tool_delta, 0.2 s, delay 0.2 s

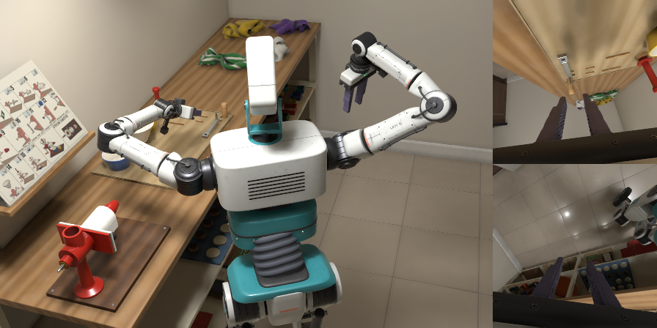R 297 945 1703, -6 96 29, -76 15 -63, 48. L -289 1110 2016, 32 52 79, -91 -7 41, 34. Base. Camera 1264, -4 56 82, 100 7 0

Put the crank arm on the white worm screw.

R500500500500500500500 L537484569500501491500
